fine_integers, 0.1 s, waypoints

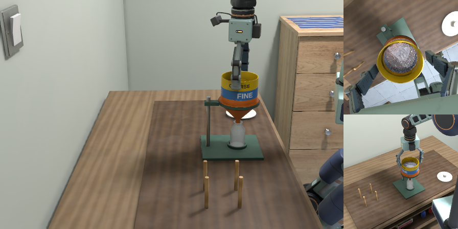R 376 202 231, 0 0 -100, 1 -100 0, 126. Base. Camera 178 1444 637, 29 -88 -38, -95 -31 -2
37607,20205,23121,31378,101,46,12572,0,0,0

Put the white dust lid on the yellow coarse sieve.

37612,19922,25723,31419,1,1,12575,-1,69,0
